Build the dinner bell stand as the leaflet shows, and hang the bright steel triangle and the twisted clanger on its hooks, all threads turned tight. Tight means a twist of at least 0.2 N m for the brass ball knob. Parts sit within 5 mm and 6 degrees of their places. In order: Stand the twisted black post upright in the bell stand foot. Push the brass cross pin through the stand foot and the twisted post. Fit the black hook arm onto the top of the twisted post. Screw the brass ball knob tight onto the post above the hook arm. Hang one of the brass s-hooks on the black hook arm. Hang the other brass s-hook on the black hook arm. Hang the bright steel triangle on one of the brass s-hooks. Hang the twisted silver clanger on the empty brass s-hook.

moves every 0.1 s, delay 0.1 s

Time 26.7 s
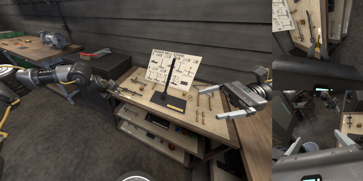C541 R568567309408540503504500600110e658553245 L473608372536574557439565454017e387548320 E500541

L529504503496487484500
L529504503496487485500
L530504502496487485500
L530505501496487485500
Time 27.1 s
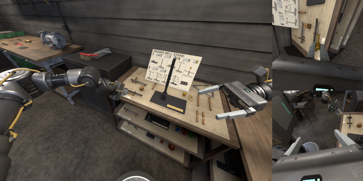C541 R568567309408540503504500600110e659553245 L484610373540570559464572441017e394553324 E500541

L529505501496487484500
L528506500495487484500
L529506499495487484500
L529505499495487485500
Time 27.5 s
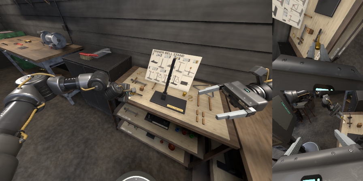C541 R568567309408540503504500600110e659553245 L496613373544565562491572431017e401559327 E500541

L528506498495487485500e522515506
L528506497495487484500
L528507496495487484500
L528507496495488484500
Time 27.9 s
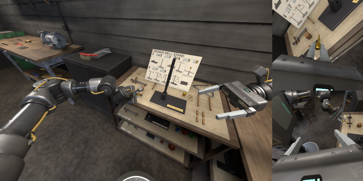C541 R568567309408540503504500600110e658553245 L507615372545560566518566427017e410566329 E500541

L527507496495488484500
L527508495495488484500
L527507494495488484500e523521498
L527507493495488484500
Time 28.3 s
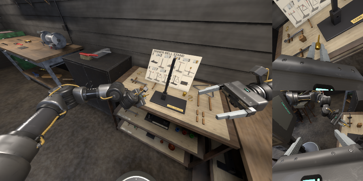C542 R568567309408540503504500600110e659553245 L518618371546556569544554428017e419576330 E500541

L527507491495488484500
L526508491495488484500
L527507490495488484500e522521495
L527507489495488483500e523517495
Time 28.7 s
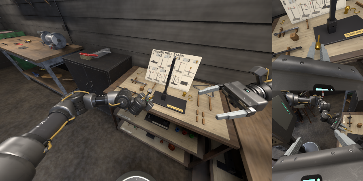C541 R568568309408540503504500600110e659553245 L529621367546551573565536433017e427585328 E500541

L526506488495489483500e522512496
L526507487495489483500e523509497
L525506487496489484500
L523505488497490485500
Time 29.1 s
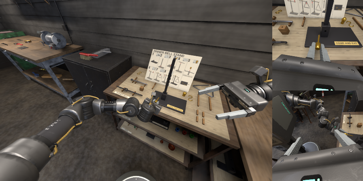C541 R568567309408540503504500600110e659553245 L539624363545546576581515443017e437591326 E500541

L520503495498493488500
L516502504498496492500
L510500506499498496500
hold
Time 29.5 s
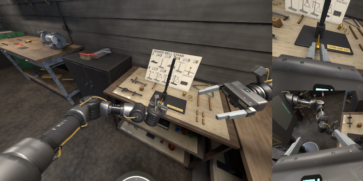C541 R568567310408540503504500600110e658553245 L547625362545543579587500451017e445591326 E500541

L500499500
hold
hold
L502499503
L503498505
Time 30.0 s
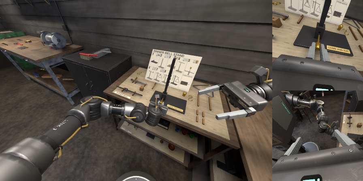C541 R568567309408540503504500600110e659553245 L547625362545542579587500451017e446591325 E500541

L504498506
L503499506
L502499506
L502499505
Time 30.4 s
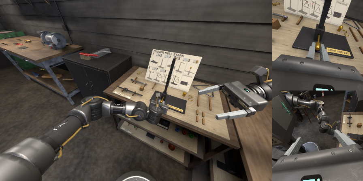C541 R568567309408540503504500600110e658553245 L549625364545542579587500451017e447591325 E500541

hold
hold
L500500500
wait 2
L502500504
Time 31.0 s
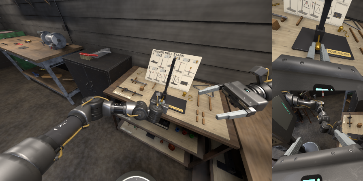C541 R568567309408540503504500600110e659553245 L549625365545542579587500451017e448591325 E500541

L504499508501500500500
L506499511
L506500511
L506500512
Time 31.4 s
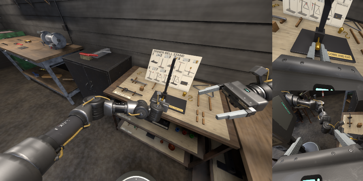C541 R568567309408540503504500600110e658553245 L551625369544542579587501451017e449590325 E500541

L506500512
L506499511
L505499508
L503499505
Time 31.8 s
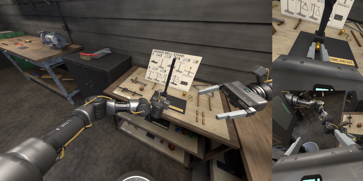C542 R568567309408540503504500600110e659553245 L553625373545542579587501451017e452590325 E500541

hold
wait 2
L500500501500500500515
hold
hold
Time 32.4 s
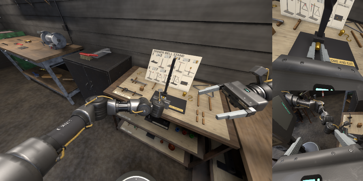C541 R568567310408540503504500600110e659553245 L554625374544542579587501451017e453590325 E500541

hold
hold
hold
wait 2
R491505508501502497460 L495495492e494497502
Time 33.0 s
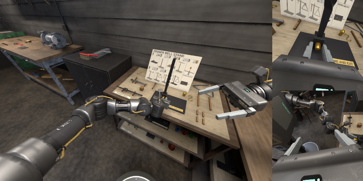C541 R568567310408540503504500600110e659553245 L554625374544542579587501451032e453590325 E500541

R481512517502505493460 L488490483
R470518527504508489460 L474490479499500501500
R464522533504510487460 L461494482498500502500
R461523536505510486460 L450498490497500503500e453513498
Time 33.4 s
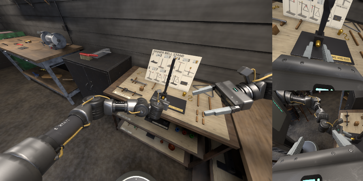C541 R562572315412547509509497600089e657555254 L549622369544542579587501451032e447590325 E500541

R461524537505510485460 L444502496497500503500e448514495
R461524537505511485462 L441505500497500504500e446515492
R461524538505511486500 L440507500497501504500e447517487
R461523537505510486500 L440507501496501504500e450515484
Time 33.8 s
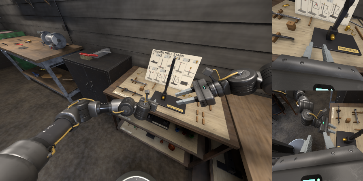C541 R547581330425562523521489597032e648557279 L529622366543547577587503450032e428595324 E500541

R462523537505510486500 L440508500496501504500e452511483
R462524538505510486500 L440508500496500504500e452504484
R462524538505510487500e441489553 L440509500496500504500e452498485
R462523538504510487500e440481546 L440509501495500504500e452493484
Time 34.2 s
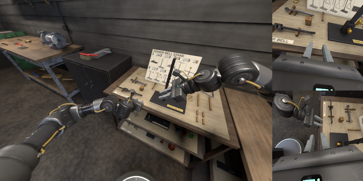C541 R533590345441572536530479593022e630555304 L506625367541553574586505449032e409599318 E500541

R464523538504510487500e438479539 L441510501495501504500e453491482
R464523538504510487500e435476534 L441511501496501504500e453488479
R465523537505509487500e432482529 L442512500496501505500
R464522538505509488500e429483524 L442512501495501505500
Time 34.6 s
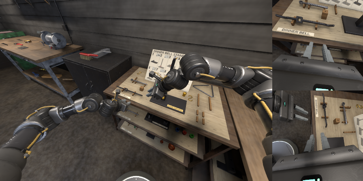C541 R518600360459579545537469588022e606548321 L483629367539559571585506448032e390596311 E500541

R465522538504509488500e429485518 L443513501495501504500
R465522538504509488500e427490513 L443515501495501504500
R465521538504509488500 L443516501495501505500
R465522538504508489500 L444517502495501505500
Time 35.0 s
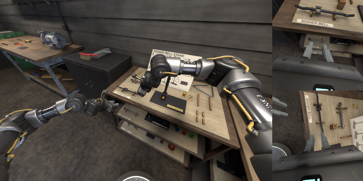C541 R504608375478582553540458581022e579543329 L460634368536566566584508446032e373591302 E500541

R466522538504508489500 L444518502495501505500
R474525535503506492500 L446519502495501504500
R482525530503504495500 L450518502495501504500
R492525524502502497500e473523496 L460515502496501504500
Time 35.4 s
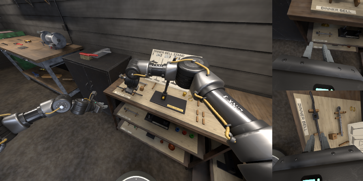C542 R492617389495582558541449576022e551546330 L438641369533572561582510444032e363587292 E500541

R498521518501501499500 L473511501497501503500
R501513510 L486507500498501502500
R501505504
hold
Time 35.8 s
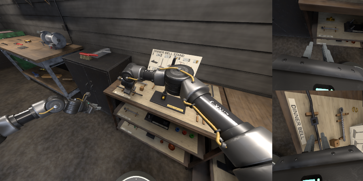C542 R490625397499581559542447574022e543553328 L426646370531576557581511443032e359585287 E500541

hold
hold
R500507505
R500514509501500499500
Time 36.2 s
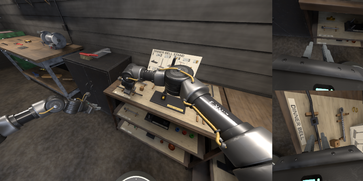C541 R490626397498581559542447574022e543554329 L426646370530576557581511442032e359585288 E500541

R500517510
R500513509
R500508506
hold
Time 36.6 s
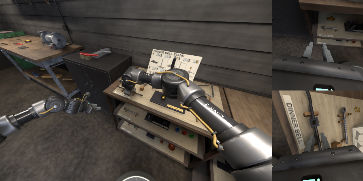C542 R490631400499580559541446574022e540558328 L426646370530576557581511442032e359585288 E500541

hold
hold
R501499500500500500478
hold
hold
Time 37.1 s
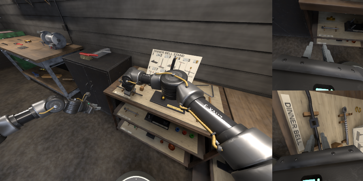C542 R490632401499580559541446574022e540558328 L426646370530576557581511442032e359585288 E500541

hold
hold
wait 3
R500491500
R500483500
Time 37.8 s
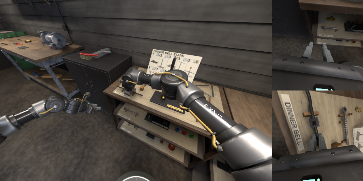C542 R490632401499580559541446574009e540558328 L426646370530576557581511442032e359585288 E500541

R500475500
R500474499
R500476499
R500482499
